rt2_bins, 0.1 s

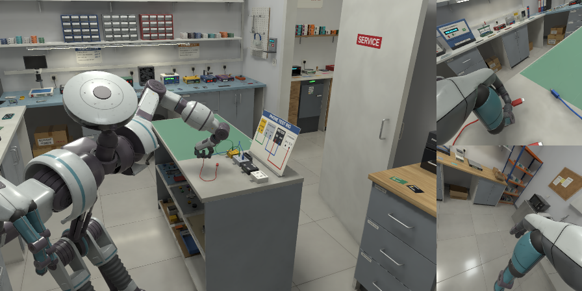R 387 -557 1402, 0 0 -100, 100 0 0, 119, tips 21 -14 152, 30 130 154, 6 130 155. L 89 837 959, -11 24 -96, 91 41 0, 0, tips 24 -46 133, 28 -64 136, 9 -56 79. Base. Camera 936 -882 1825, -37 85 -38, 92 40 0

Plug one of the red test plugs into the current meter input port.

0 128 128 128 128 128 128 0 128 128 128 128 128 128 128 128 128 133 128 135 120 123 146 255 128 127 128 128 129 128 128 128 128 128 128 128
